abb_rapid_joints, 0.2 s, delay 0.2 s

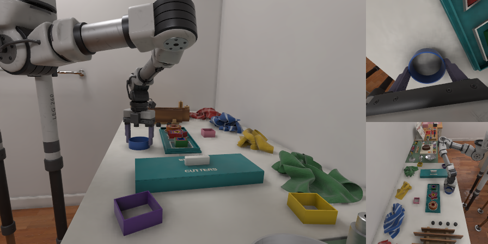R joints 1 102 -108 135 -94 69 43, 388 296 25, 0 0 -100, 100 1 0, 81. Torso joints 637. Base. Camera 727 -426 272, -22 95 -21, 97 23 4
MoveAbsJ [0.7,101.8,-108.0,135.4,-94.3,68.8,42.8], vmax, fine, tool0;
g_MoveTo 81.4;
Set_torso [636.5];
Set_base [0.0,0.0,0.0];

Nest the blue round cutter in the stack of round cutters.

MoveAbsJ [1.4,103.5,-104.7,135.6,-90.6,69.9,41.8], vmax, fine, tool0;
g_MoveTo 78.4;
Set_base [0.1,0.3,0.0];
